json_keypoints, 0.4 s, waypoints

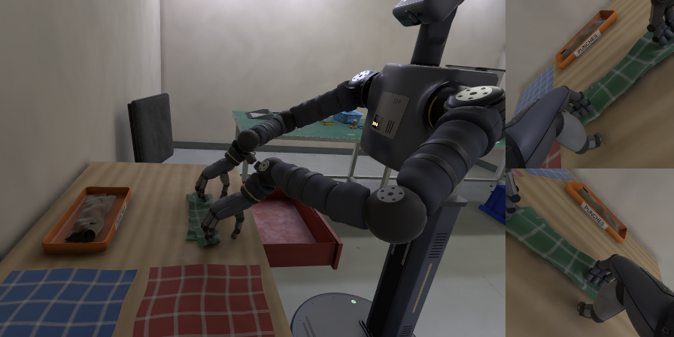R 587 -134 819, 3 0 -100, 99 13 3, 42, tips 15 18 124, 21 75 125, 4 75 125, -12 76 122, -28 78 109. L 569 79 819, 3 0 -100, -100 8 -3, 42, tips 15 -18 124, 21 -75 125, 4 -76 125, -12 -76 122, -28 -78 109. Base. Camera 650 769 1279, -19 -91 -36, -98 17 9
{"right": {"points": [583.6, -133.8, 939.3, 555.8, -137.7, 818.5, 617.4, -129.7, 820.1], "thumb": [14.7, 17.8, 124.3], "index": [21.0, 74.7, 125.5], "middle": [4.2, 75.1, 125.3], "ring": [-12.5, 76.1, 122.1], "little": [-27.5, 77.6, 109.3]}, "left": {"points": [566.0, 79.2, 938.9, 538.6, 81.3, 818.0, 600.3, 76.3, 819.8], "thumb": [15.0, -18.3, 124.2], "index": [20.7, -75.1, 125.2], "middle": [4.1, -75.5, 125.1], "ring": [-12.5, -76.3, 121.5], "little": [-27.5, -78.0, 109.4]}, "base": [0.0, 0.0, 0.000]}

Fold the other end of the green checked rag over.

{"right": {"points": [583.8, -133.9, 936.5, 558.6, -137.7, 815.6, 617.2, -130.1, 817.6], "thumb": [14.5, 21.0, 124.3], "index": [21.0, 73.4, 124.9], "middle": [4.2, 72.1, 125.3], "ring": [-12.5, 72.1, 122.1], "little": [-27.5, 74.6, 109.3]}, "left": {"points": [567.0, 78.9, 937.2, 541.3, 80.9, 816.4, 599.7, 76.1, 818.1], "thumb": [15.0, -21.3, 124.2], "index": [20.7, -72.1, 125.2], "middle": [4.1, -72.5, 125.1], "ring": [-12.5, -73.3, 121.5], "little": [-27.6, -76.0, 109.4]}, "base": [0.1, 0.0, 0.000]}
